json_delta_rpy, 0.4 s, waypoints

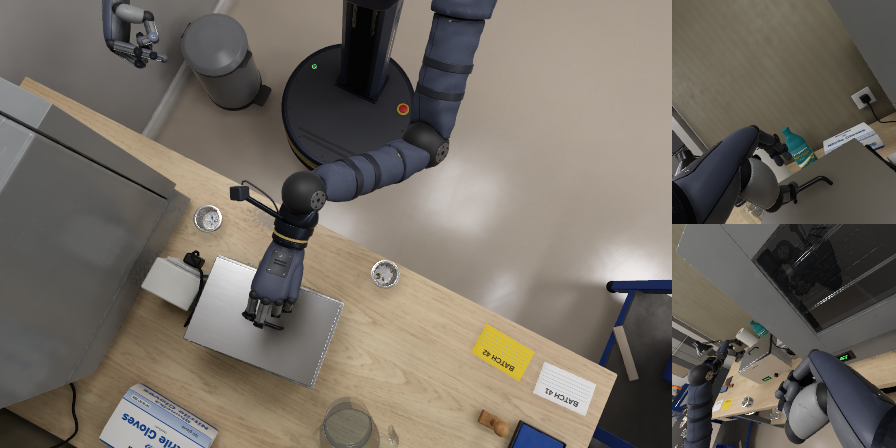R 428 -194 324, 5 96 -27, 97 -12 -23, 0, tips 21 44 81, 18 48 125, 6 44 74, -10 40 66, -22 39 60. L 740 165 275, 58 5 -81, -80 -16 -58, 30, tips 15 -24 124, 24 -69 126, 6 -69 126, -10 -40 65, -22 -39 58. Camera 651 264 1112, -12 -6 -99, -45 89 0

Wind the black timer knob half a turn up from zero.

{"right": {"position": {"x": 0.0, "y": 0.0, "z": 0.1}, "thumb": {"thumb_x": 0.0, "thumb_y": 0.1, "thumb_z": 0.1}, "index": {"index_x": -0.6, "index_y": 0.3, "index_z": 0.1}, "middle": {"middle_x": 0.0, "middle_y": -0.1, "middle_z": 0.7}, "ring": {"ring_x": 0.5, "ring_y": -0.4, "ring_z": 0.8}, "little": {"little_x": 0.1, "little_y": 0.0, "little_z": 0.0}}, "left": {"position": {"x": -4.1, "y": 0.1, "z": 9.4}, "rotation": {"roll": 0.0, "pitch": 0.1, "yaw": 0.0}, "thumb": {"thumb_x": 0.0, "thumb_y": 0.1, "thumb_z": 0.2}, "index": {"index_x": -0.2, "index_y": -0.3, "index_z": -0.4}, "middle": {"middle_x": 1.0, "middle_y": -1.0, "middle_z": 0.0}, "ring": {"ring_x": 0.0, "ring_y": -0.2, "ring_z": 1.3}, "little": {"little_x": 0.1, "little_y": -0.2, "little_z": 1.6}}}
